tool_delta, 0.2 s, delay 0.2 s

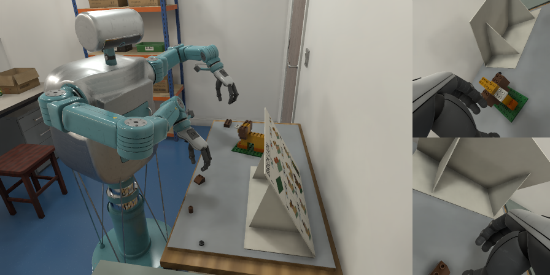R -45 546 834, 0 100 -1, 71 -1 -70, 43, tips 15 17 125, 21 76 125, 4 75 126. L 73 438 1197, 0 100 0, -76 0 65, 43, tips 15 -18 124, 21 -76 125, 4 -76 125. Base. Camera 659, -2 47 88, 100 4 0

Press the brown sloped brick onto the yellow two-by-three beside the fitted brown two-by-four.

R516482534500501504501t500500500i500500500m500500500 L500500500500500500500t500500500i500500500m500500500 B500500500
